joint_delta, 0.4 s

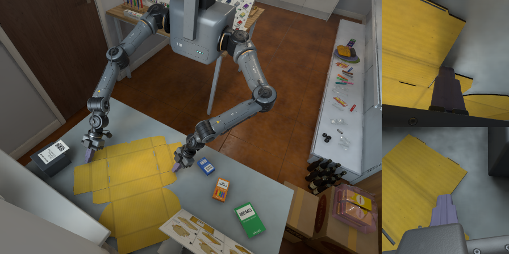R joints 70 12 -87 36 -28 -19 95, 810 -154 789, 70 7 -71, 10 -99 0, 0. L joints 76 48 -97 86 -42 -11 94, 625 245 788, 43 -24 -87, 48 88 0, 0. Torso joints 346. Base. Camera 994 484 1705, -55 -26 -79, -50 86 6

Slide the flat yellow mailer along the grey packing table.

R501595481666476465536500 L515505473528504501504501 B500500500
